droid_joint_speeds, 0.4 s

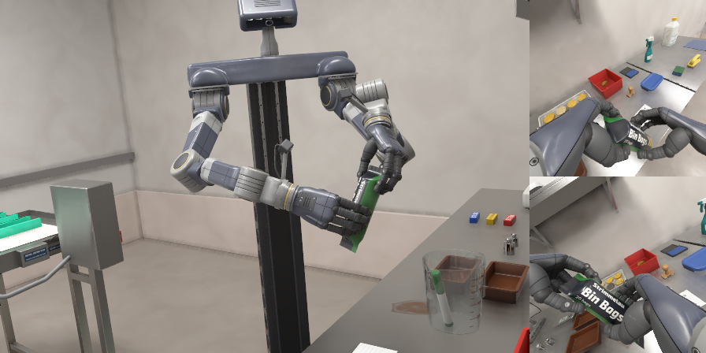R joints 14 61 -59 44 112 -45 1, 660 58 243, -24 87 -42, 96 26 0, 47, tips 15 14 125, 20 77 126, 4 76 126, -12 75 122, -28 72 109. L joints 16 58 -38 79 27 -84 59, 651 96 296, 11 -44 -89, -93 -37 7, 43, tips 14 -18 124, 24 -76 126, 6 -75 125, -10 -42 56, -22 -42 51. Torso joints 755. Camera 1640 -267 531, -97 13 -19, 15 98 -9

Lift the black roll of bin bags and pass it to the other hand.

[0.00, 0.00, 0.00, 0.00, 0.00, 0.00, 0.00, 0.35, 0.000, -0.014, 0.000, 0.001, 0.019, 0.000, 0.000, 0.022, 0.000, 0.000, 0.023, 0.000, 0.002, 0.029, 0.000, 0.00, 0.00, 0.00, 0.00, 0.00, 0.00, 0.00, 0.71, 0.002, -0.003, 0.000, 0.000, 0.000, 0.000, 0.000, 0.000, 0.000, 0.000, 0.000, 0.000, 0.000, 0.000, 0.000, 0.000]
